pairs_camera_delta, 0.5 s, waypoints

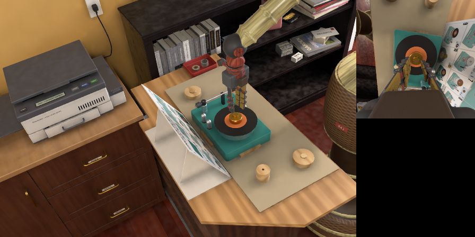R 226 -53 1451, 12 70 71, -79 50 -35, 32. Camera 1207, -13 -70 -71

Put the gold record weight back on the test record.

position x=+51 y=-66 z=-46 rotation rx=+0.1 ry=+0.1 rz=-0.1 grip=+38
